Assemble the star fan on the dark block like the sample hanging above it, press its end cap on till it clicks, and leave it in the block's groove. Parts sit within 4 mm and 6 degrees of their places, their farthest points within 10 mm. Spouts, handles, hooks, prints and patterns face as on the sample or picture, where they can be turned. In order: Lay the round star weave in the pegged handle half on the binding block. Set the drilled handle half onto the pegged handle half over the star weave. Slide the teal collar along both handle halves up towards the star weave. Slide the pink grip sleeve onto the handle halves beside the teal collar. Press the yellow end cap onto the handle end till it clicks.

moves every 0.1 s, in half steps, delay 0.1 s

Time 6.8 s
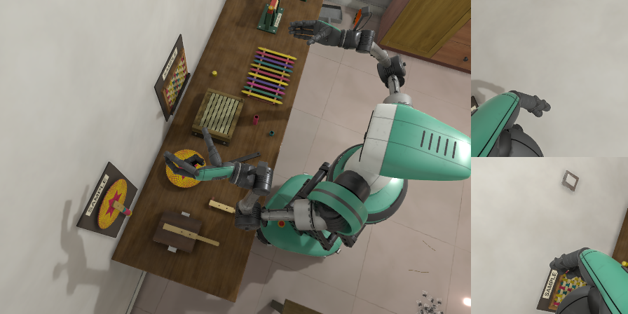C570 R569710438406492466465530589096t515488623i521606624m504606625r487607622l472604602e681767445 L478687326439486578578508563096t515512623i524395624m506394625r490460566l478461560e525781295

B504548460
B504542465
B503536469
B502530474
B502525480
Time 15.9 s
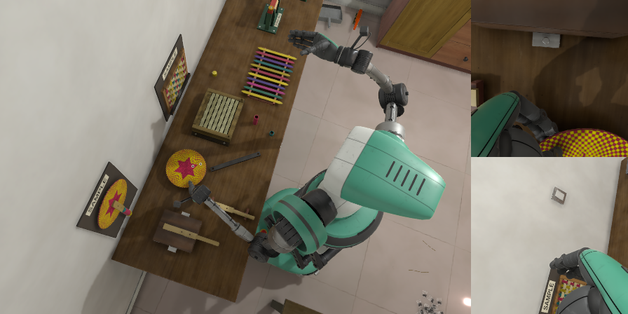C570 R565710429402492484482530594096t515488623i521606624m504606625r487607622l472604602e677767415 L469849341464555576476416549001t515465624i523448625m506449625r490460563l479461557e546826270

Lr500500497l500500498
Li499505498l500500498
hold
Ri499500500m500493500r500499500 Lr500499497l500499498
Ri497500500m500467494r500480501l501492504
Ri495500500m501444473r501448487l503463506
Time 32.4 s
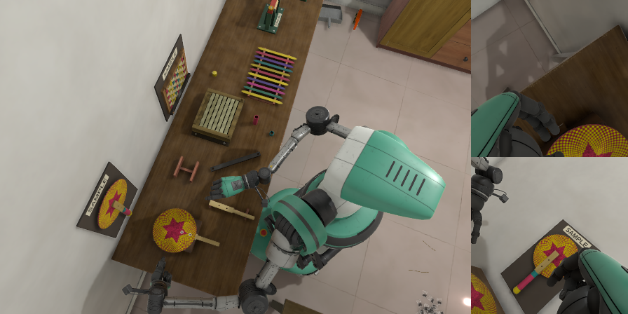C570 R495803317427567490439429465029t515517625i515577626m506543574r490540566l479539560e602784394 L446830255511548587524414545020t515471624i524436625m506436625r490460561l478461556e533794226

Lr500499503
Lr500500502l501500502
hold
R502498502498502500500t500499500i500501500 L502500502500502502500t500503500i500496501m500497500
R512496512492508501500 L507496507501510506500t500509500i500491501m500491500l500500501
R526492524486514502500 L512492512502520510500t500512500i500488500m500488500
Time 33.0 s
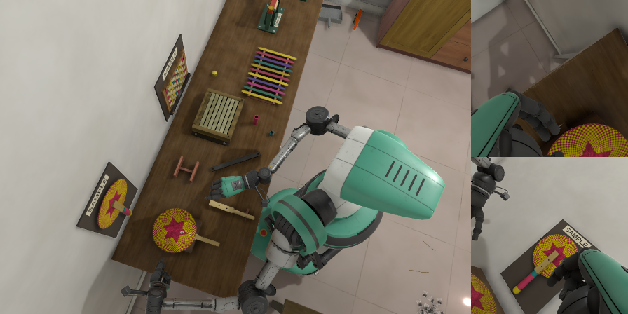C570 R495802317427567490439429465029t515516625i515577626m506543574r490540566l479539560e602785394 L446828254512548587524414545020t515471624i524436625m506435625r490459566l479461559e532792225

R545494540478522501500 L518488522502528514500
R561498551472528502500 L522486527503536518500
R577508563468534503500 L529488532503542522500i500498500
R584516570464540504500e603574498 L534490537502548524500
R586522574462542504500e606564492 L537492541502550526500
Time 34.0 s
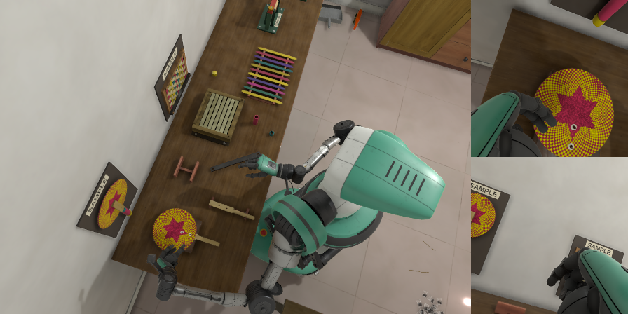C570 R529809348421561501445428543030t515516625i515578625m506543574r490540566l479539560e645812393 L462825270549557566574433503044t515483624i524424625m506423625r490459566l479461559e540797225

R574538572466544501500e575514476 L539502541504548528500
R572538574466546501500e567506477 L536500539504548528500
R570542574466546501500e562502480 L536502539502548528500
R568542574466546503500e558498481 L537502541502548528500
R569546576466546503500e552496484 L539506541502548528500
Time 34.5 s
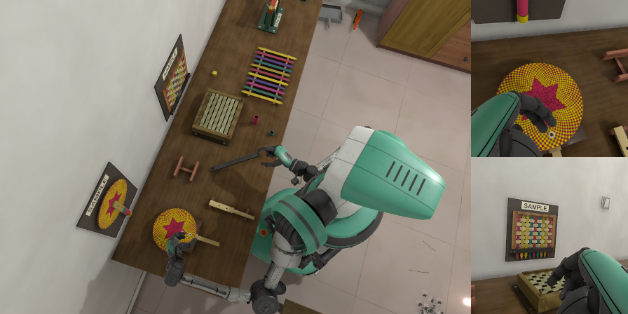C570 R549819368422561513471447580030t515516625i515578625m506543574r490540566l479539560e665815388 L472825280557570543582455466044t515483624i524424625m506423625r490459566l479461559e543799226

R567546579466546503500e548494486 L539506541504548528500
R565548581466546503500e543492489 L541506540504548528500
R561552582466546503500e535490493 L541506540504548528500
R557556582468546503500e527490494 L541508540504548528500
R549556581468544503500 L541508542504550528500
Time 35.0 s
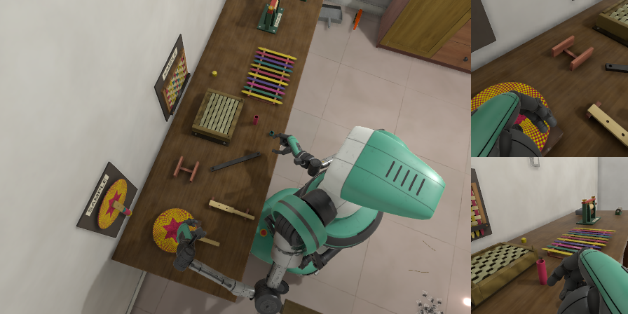C570 R566831389427564524509475596030t515516625i515578625m506543574r490540566l479539560e678812385 L482828290551583521568476431044t515483624i524424625m506423625r490459566l479461559e547802226

R535552571472540502500 L543512542502550528500
R521544557476536502500 L543512542504548528500
R506534538482528503500 L543514544504548526500
R497522521488518502500 L543516544504548526500
R495510509 L544518546506550525500
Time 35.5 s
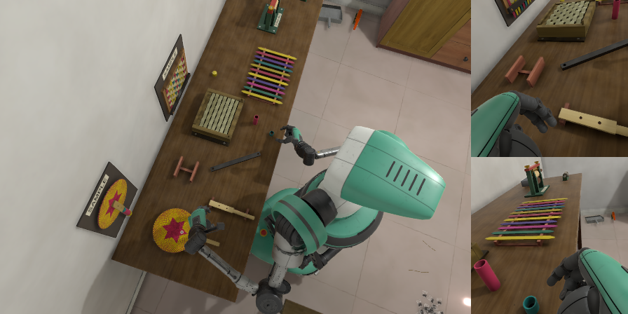C570 R575844406434569531542499591030t515516625i515578625m506543574r490540566l479539560e679813382 L493831300534594504534492406044t515483624i524424625m506423625r490459566l479461559e548802227

R498502502 L544520546506550525500
R500500500 L541522544506550525500
L539526543506548523500
L532528536505544521500
R500500500500502500500 L524526527505538517500
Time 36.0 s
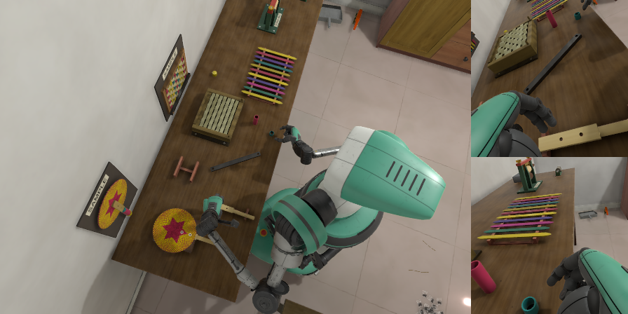C570 R574846407435569532545501589030t515516625i515578625m506543574r490540566l479539560e678814382 L502836311513599498494499400044t515483624i524424625m506423625r490459566l479461559e546803227

L515520516504528512500
R500498500500500500500 L507514507501518508500
L502508502501510504500
hold
R500500500
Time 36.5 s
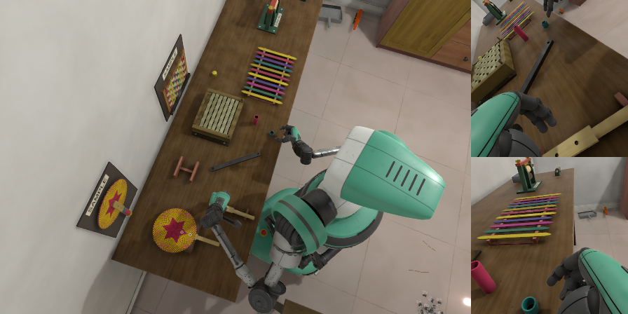C570 R574845407435569532545501589030t515516625i515578625m506543574r490540566l479539560e677814382 L506842316500600499467499406044t515483624i524424625m506423625r490459566l479461559e544802228

hold
L500502500
L498512500502498500500
L498524500
L498530500
L498530500
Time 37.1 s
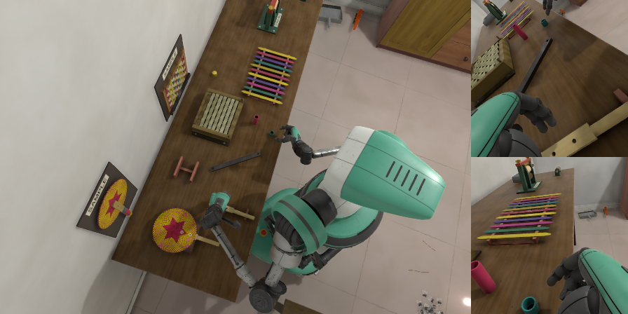C570 R574846407435569532545501589030t515516625i515578625m506543574r490540566l479539560e677814382 L506845316500600500468500405044t515483624i524424625m506423625r490459566l479461559e545803228

L498526502
L500522500
L500512500
hold
hold
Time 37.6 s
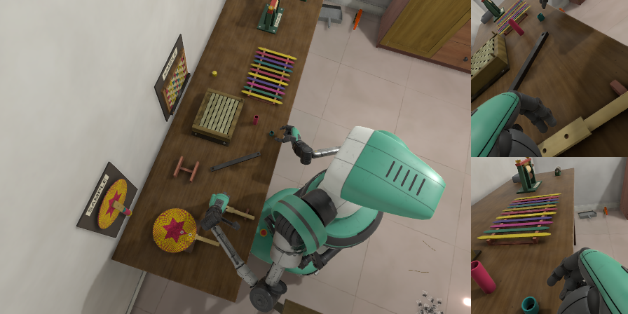C570 R574845407435569532545501589030t515516625i515578625m506543574r490540566l479539560e677814382 L506851316500600500468500405044t515483624i524424625m506423625r490459566l479461559e545803229

Lt500497500i500502500m500503500
Lt500495500i500505500m500505500
Lt500495500m500505500
Lt500495500i500505500m500505500
Lt500496500i500504500m500505500
Lt500496500i500504500m500505500
Lt500496500i500504500m500505500
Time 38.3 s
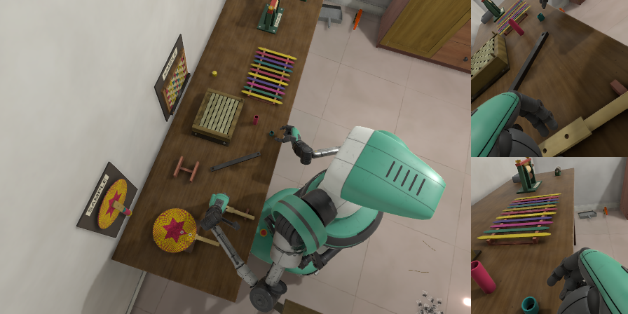C570 R574846407435569532545501589030t515516625i515578625m506543574r490540566l479539560e677814382 L506851316500600500468500405031t515477624i524430625m506430625r490459566l479461559e545803229

Lt500496500i500504500m500505500
Lt500496500i500504500m500505500
Lt500496500i500505500m500505500
Lt500501500i500505500m500500499
Lt500499500i500501500m500502499
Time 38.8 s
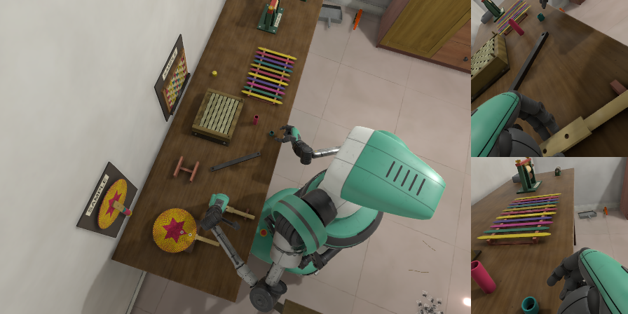C570 R574846407435569532545501589030t515516625i515578625m506543574r490540566l479539560e677814382 L506851316500600500468500405022t515473625i524436625m506436626r490459566l479461559e545803229

Lt500491498i499502499m500504498
Lt501482495i499504498m500508497r500500497l501500497
Lt502479493i499508497m500510496
Lt502481494r500500497
Lr500500497l501500498
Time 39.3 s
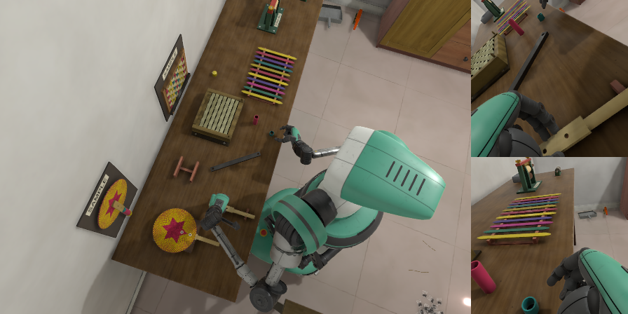C570 R574846407435569532545501589030t515516625i515578625m506543574r490540566l479539560e677814382 L506851316500600500468500405019t516471624i524436625m506437625r490459564l479461557e545803229

Lt501482495l501499498
Lr500500497l500500498
L500496500r500500497l500500498
L500482500
L498464498r500499497l500499498
L488448490
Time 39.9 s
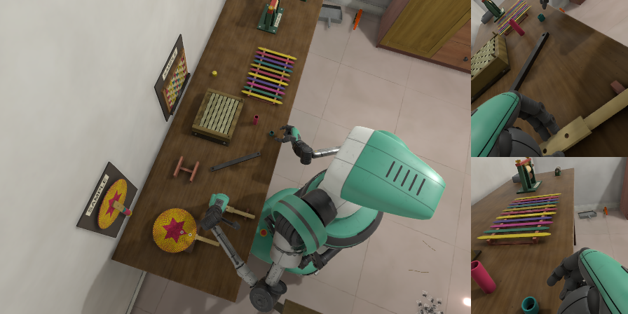C570 R574846407435569532545501589030t515516625i515578625m506543574r490540566l479539560e677814382 L506850316500600500468500405019t516471624i524437625m506437625r490460559l479461553e545803229

L472442476502498500500
L449446457
L428456442r499499499l500499499
L417466436
L413474435
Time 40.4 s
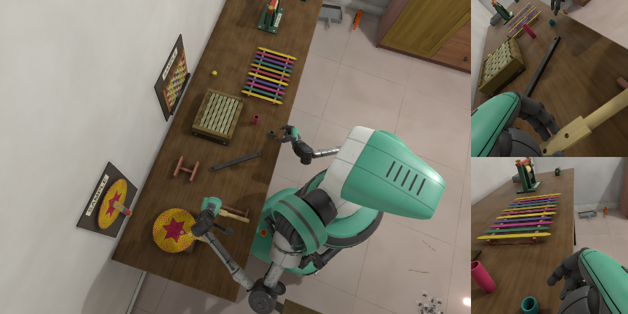C570 R574845407435569532545501589030t515516625i515578625m506543574r490540566l479539560e677814382 L496836308500600501469501405019t516471624i524437625m506437625r490459557l479459552e542801227

L411484435498498500500
L413492437
L425502445
L436508453498500500500
L454512467
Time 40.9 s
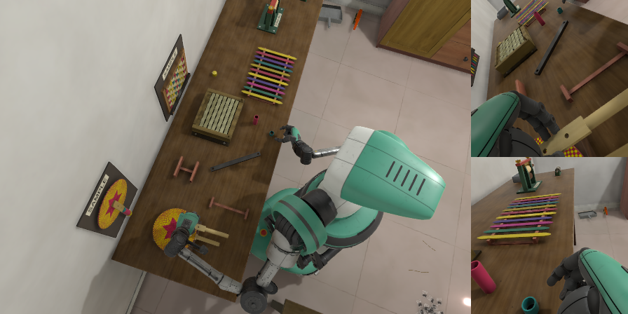C570 R574845407435569532545501589030t515516625i515578625m506543574r490540566l479539560e677814382 L474833291500600501469501405019t516471624i524437625m506437625r490458556l478459551e533797228

L470512478
L484506488498500500500
hold
L500500500
hold
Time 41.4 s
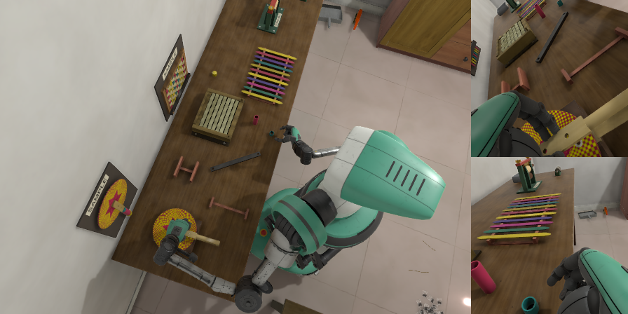C570 R574846407435569532545501589030t515516625i515578625m506543574r490540566l479539560e677814382 L466835286501600500469501405019t516471624i524437625m506437625r490458556l478459551e529795229

hold
hold
L500510500498500500500
L500520500498502500500e500496498
L500524500498504500500e498496498
L500522500
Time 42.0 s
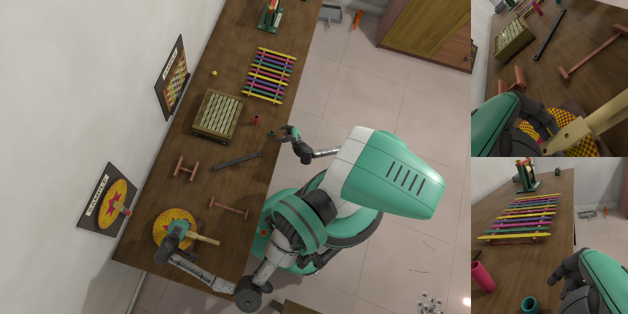C570 R574845407435569532545501589030t515516625i515578625m506543574r490540566l479539560e677814382 L466838286501600499469500405019t516471624i524437625m506437625r490458556l478459551e529795229

L500514500500502502500
hold
hold
hold
L500502500
L500504500500500498500
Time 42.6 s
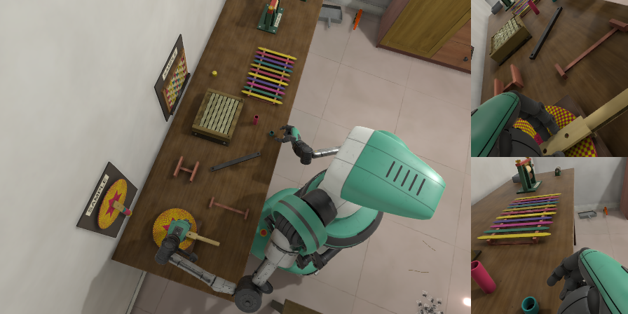C570 R574845407435569532545501589030t515516625i515578625m506543574r490540566l479539560e677814382 L466841286500600499467499406019t516471624i524437625m506437625r490458556l478459551e529795229

L500504500
L500504500
L500504500
L500504500
L500504500
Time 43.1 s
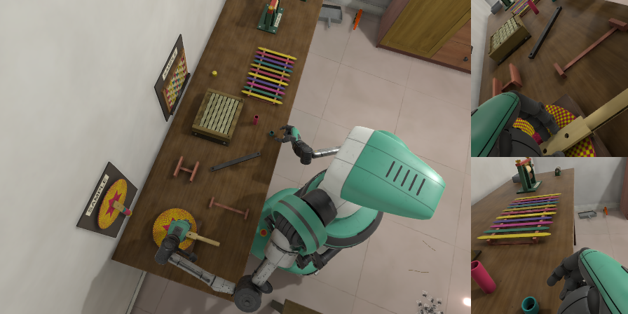C570 R574846407435569532545501589030t515516625i515578625m506543574r490540566l479539560e677814382 L466842286501600499467499406019t516471624i524437625m506437625r490458556l478459551e529795230

hold
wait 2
Lt500491498i499504499m500506498
Lt499500500i500501500m500501500
Lt500501500i500499500m500499500
Lt500501500i500498500m500498500
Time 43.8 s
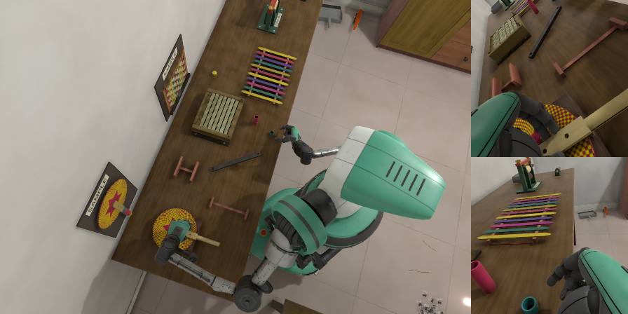C570 R574846407435569532545501589030t515516625i515578625m506543574r490540566l479539560e677814382 L466842286501600499467499406020t516472625i524436625m507437625r490458556l478459551e529796230

Lt500501500i500497500m500497500
Lt500502500i500497500m500497500
Lt500509500i500492500m500490500r500500502l500501501
Lm500489500r500502506l501502505
Lt500505500m500492500
Li500498500r500501503
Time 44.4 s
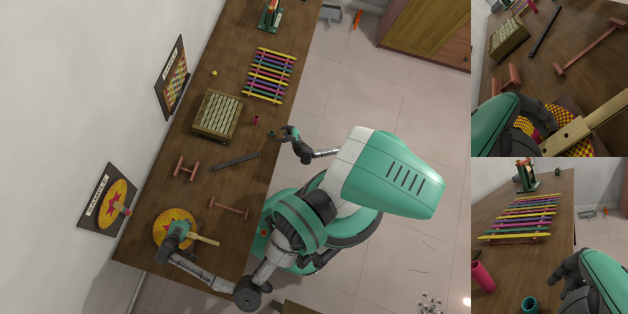C570 R574845407435569532545501589030t515516625i515578625m506543574r490540566l479539560e677814382 L466842286501600499467499406037t515480625i524428625m507428625r490459559l478460553e529796230

Lm499499500r500500502l500500502
Lr500500502l500500502
L500490500
L502474500m500501500r500500502l500500502
L506458487r500500502
L513450466l501500502
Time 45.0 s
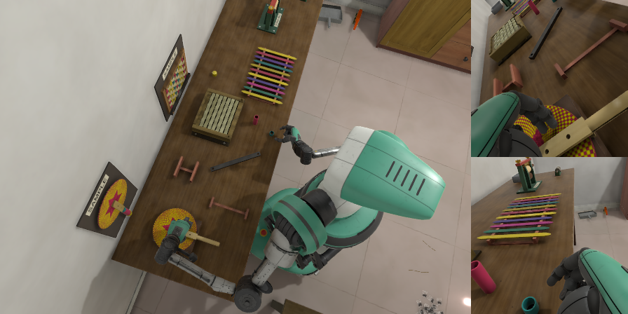C570 R574846407435569532545501589030t515516625i515578625m506543574r490540566l479539560e677814382 L466840286501600499467499405040t515481625i524426625m506424625r490460564l478461558e529795230

L520448448
L521450442m500501500
L518456449
L514468461
L509480478
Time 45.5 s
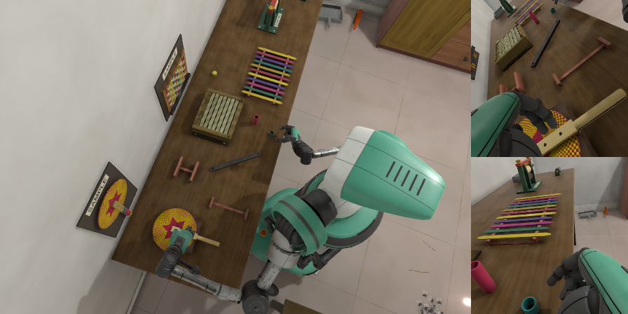C570 R574845407435569532545501589030t515516625i515578625m506543574r490540566l479539560e677814382 L471827274500600500467500405040t515481625i524426625m506426625r490460566l479461560e535794225

L505492491
hold
hold
hold
R491510505
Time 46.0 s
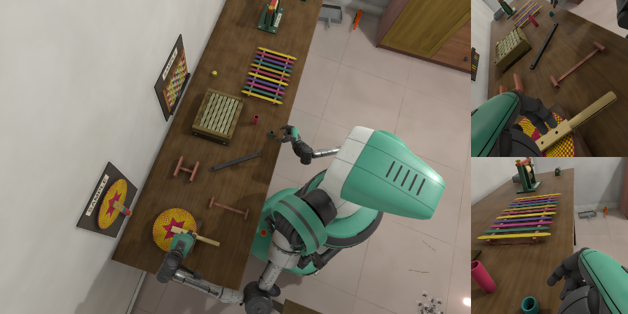C570 R574846407435569532545501589030t515516625i515578625m506543574r490540566l479539560e677814382 L472825271501600499467500405039t515481625i524426625m506426625r490460566l479461560e536794225

R480522513
R474526516e476508504
R476526514e477506506
R478522512
R483518509
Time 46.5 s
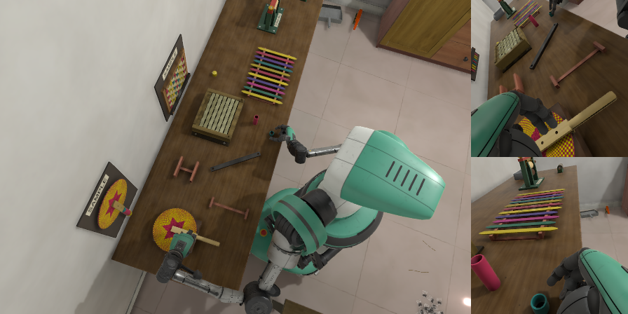C570 R569851410435569532545501589030t515516625i515578625m506543574r490540566l479539560e673816382 L472825271501600499467499405039t515481625i524426625m506426625r490460566l479461560e536794225

hold
R498502500
R500500500
hold
Rt500503500i500497500
Rt500505500i500495500
Rt500505500i500495500
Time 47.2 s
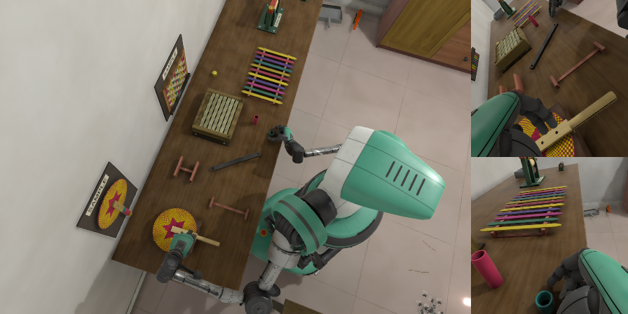C570 R567853411435569532545501589028t515517625i515576626m506543574r490540566l479539560e671817382 L472825271501600499467499405039t515481625i524426625m506426625r490460566l479461560e536794225

Rt500505500i500495500
Rt500505500i500495500
Rt500505500i500495500
Rt500505500i500495500
Rt500505500i500495500
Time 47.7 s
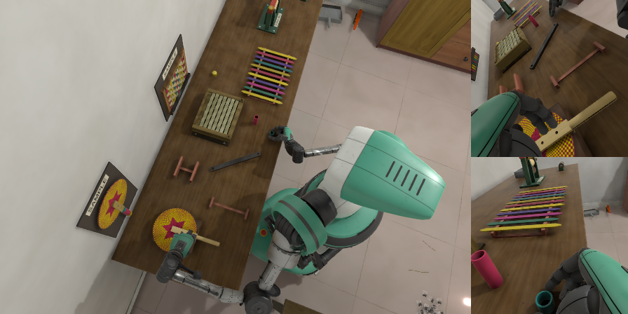C570 R567853411435569532545501589017t516524625i515569626m506543574r490540566l479539560e671817382 L472825271501600499467500405039t515481625i524426625m506426625r490460566l479461560e536794225

Rt500505500i500494500
Rt500505500i500494500
Rt499505500i500494500
Rt500511497i501489497m500500499r500501499l500500499
Rt502522492i504478491m500500497r500500497l500500497
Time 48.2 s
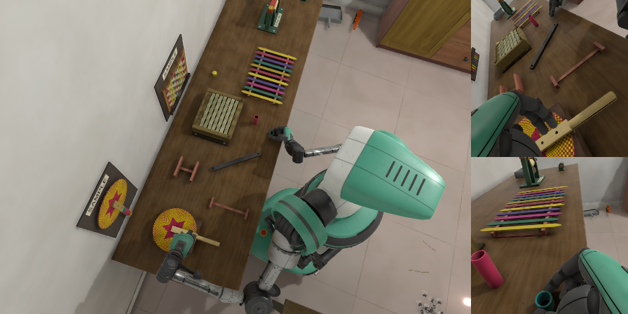C570 R567853411435569532545501589010t515529625i515564626m506543574r490540566l479539560e671817382 L472825271501600499467500405039t515481625i524426625m506426625r490460566l479461560e536794225

Rt504531486i506470485l501500497
Ri505471486m500500497r500500497
Rt504532487i505470486m500500497r500500497l501501497
Rm500500497r500500497
Rm500500497r500500497
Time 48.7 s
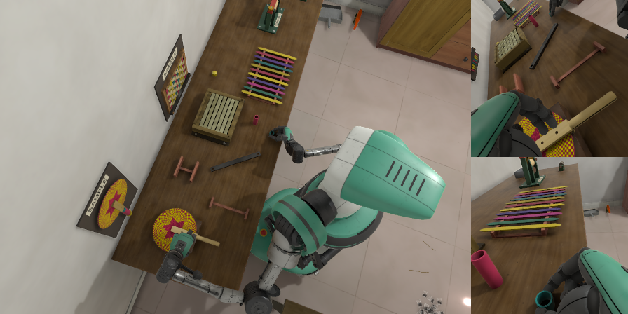C570 R567853411435569532545501589008t515530624i516562625m506544570r490540562l479540555e671817382 L472825271501600499467500405039t515481625i524426625m506426625r490460566l479461560e536794225

Rm500500497r500500497l500500498
R500496500
R500484500m500500497r500501497l500500498
R500468500
R500452500m500500497l500501499
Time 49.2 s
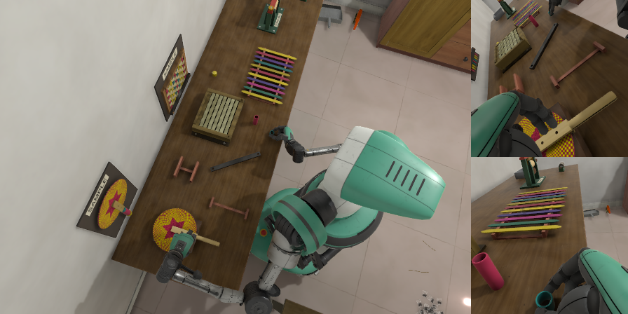C570 R567851411435569532545501589008t515530624i515562625m506544566r490540558l479540552e671817382 L472825271501600499467500405039t515481625i524426625m506426625r490460566l479461560e536794225

R500444500
R500452500m500501498r499501499l500501499e498494512
R500466500
R500482500
Rr500502499l500501500
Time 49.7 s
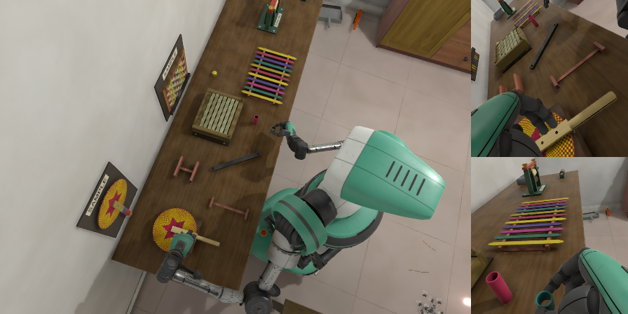C570 R567840411435569532545501589008t515530624i515562625m507545563r490541556l478541551e670815384 L472825271501600499467500405039t515481625i524426625m506426625r490460566l479461560e536794225

hold
hold
B500501502
B500500510
B500499522
B500498535
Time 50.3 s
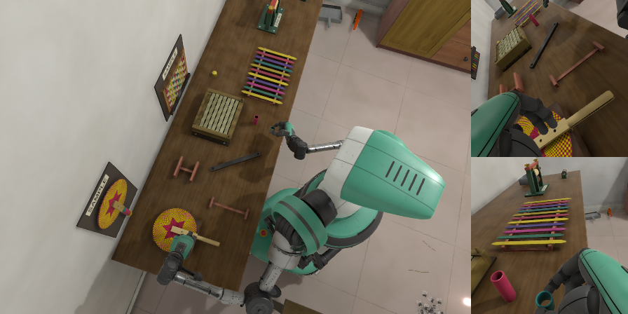C570 R565839410435569531543501590008t515530624i515562625m507545563r490543556l478542551e669816385 L473825268501600499469499405039t515481625i524426625m506426625r490460566l479461560e537794224

B500498545
B500497555
B501496563
B501496570
B501496575
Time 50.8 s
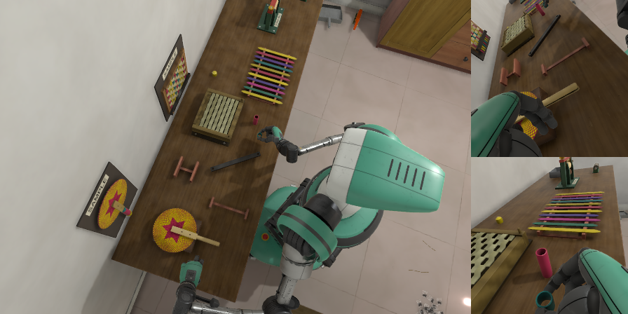C570 R548839400430569518525501597008t515530624i515562625m507545563r490543556l478542551e656816395 L484825244501600499488500401039t515481625i524426625m506426625r490460566l479461560e554794213

B500496579
B500496581
B500496581
B501496578
B501496574
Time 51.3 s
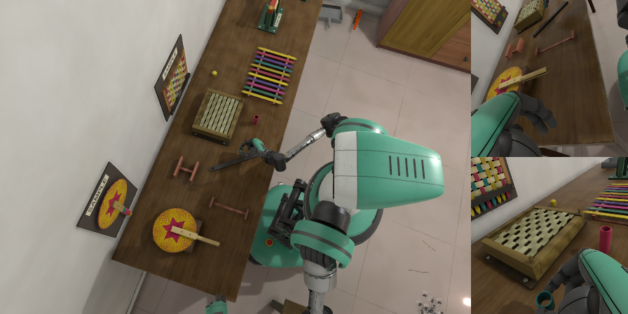C570 R525839379428569497497501600008t515530624i515562625m507545563r490543556l478542551e631816405 L509825211501600500517500401039t515481625i524426625m506426625r490460566l479461560e584794202

B501497568
B500497561
B500497552
B500498542
B500499531
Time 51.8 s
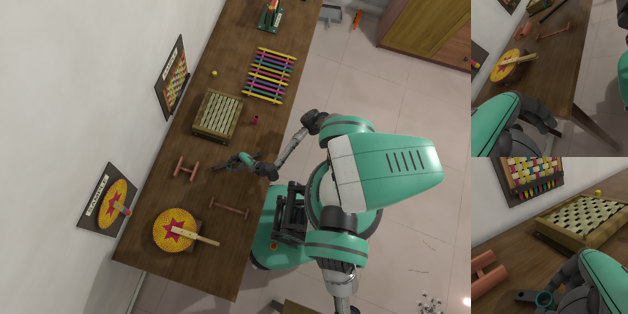C570 R512839359430569481474501597008t515530624i515562625m507545563r490543556l478542551e608816408 L534825192501600500539500408039t515481625i524426625m506426625r490460566l479461560e611794200

B500499519
hold
hold
L498498502t500499500 B500500500
R501496494508494501500 L490492514t500494500i500504500m500505500
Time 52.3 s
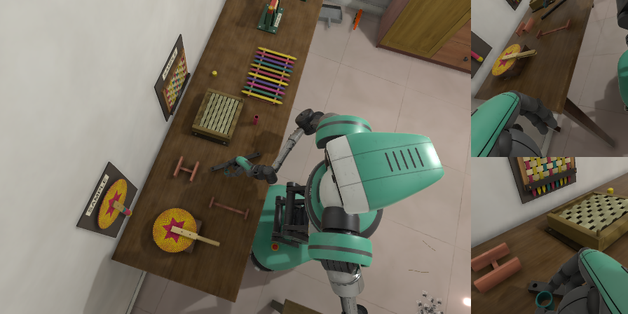C570 R510839355431569478470501595008t515530624i515562625m507545563r490543556l478542551e602816408 L540825189501600500543500410039t515481625i524426625m506426625r490460566l479461560e619794201

R500490490517486503500 L478488528
R502486484523480505500 L462492544500500502500t500495500i500504500m500505500
R501484480527474506500 L449498561503500504500t500495500i500504500m500505500
R502482471533470507500 L439504574505500503500t499495500i500504500m500505500
R503480465539466506500 L432508583505500503500t499495500i500504500m500505500
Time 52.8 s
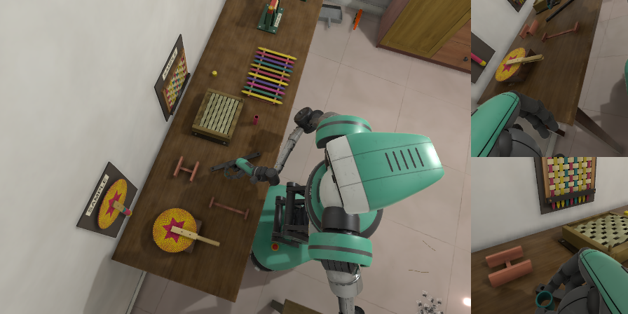C570 R510836351432571480455482587008t515530624i515562625m507545563r490543556l478542551e601814410 L531823199500600501543501410026t516474625i524432625m506433625r490460566l479461560e615795200

R504480459541464506500e478486512 L430510586507502505500t500495500i500504500m500505500
R505480457542464508500e476484512 L431508588509502505500t500495500i500504500m500505500
R505482455540464508500 L431506588511504506500t500495500i500505500m500505500
R507484452539464506500 L431506588511504506500t500495500i500505500m500505500
R506484448539462506500 L431508588513504506500t500495500i500505500m500505500
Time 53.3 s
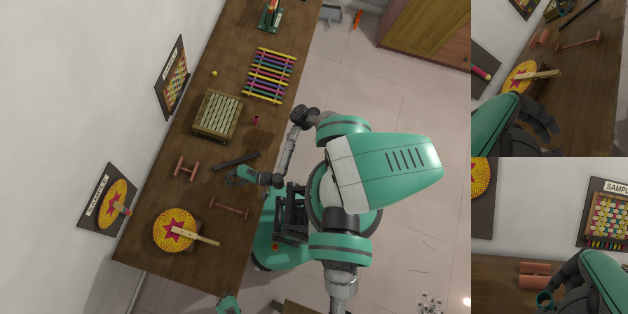C570 R512831340434573486434451556008t515530624i515562625m507545563r490543556l478542551e595811412 L513826222497600507540508409011t515466625i524438625m506441625r490460566l479461560e604795198

R506484444540462508500 L433508587515504506500t500495500i500505500m500505500
R505486441540464508500 L431506588515504508500t500495500i500505500m500505500
R505488439541464506500e464492491 L431506588515504508500t500495500i500505500m500505500
R504490437541462506500e460488490 L431506588515504508500t500496500i500505500
R506492432539462506500e459490486 L431506588515504508500t500497499i499501500m500501500
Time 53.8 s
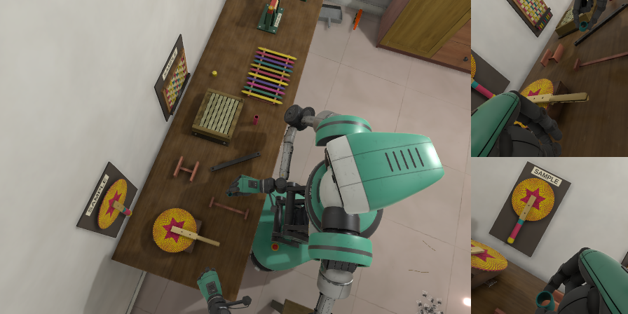C570 R513828325433574492426434510008t515530624i515562625m507545563r490543556l478542551e588809410 L494828246493598519536521409000t515459625i524446626m506448626r490460566l479461560e586796199

R507492428539462506500e458492478 L431506588515504506500t500491497i499504499m500504498r500500499l500500499
R506494424539462506500e455490473 L431508588515504506500t501484494i498506497m500507496r500500497l500500497
R504496420539464506500e452488467 L431508588513504506500i499507497l501500497
R504498418539464506500e448488462 L433510587513504506500t500495498i500502499m500502499r500500497
R503502413539462506500e445486456 L436514585513504506500t500497499i500501500r500500497l501499497
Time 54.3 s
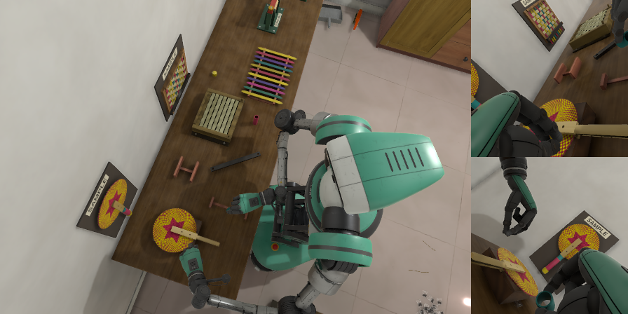C570 R514826305431572496435435461008t515530624i515562625m507545563r490543556l478542551e576807404 L476829269490594531531533411000t515455624i524448625m507449625r490460563l479461557e568802212

R502506409539462506500e443482448 L441520576513504506500l500500498
R499508405539462506500e444478440 L458526555511502504500t500497498m499501499r500499498l500499498
R497514405537464506500e447474435 L475536534507502503500
R495520414533468505500e454474436 L490538514t500497499
R491524427529472504500e463476445 L496530503
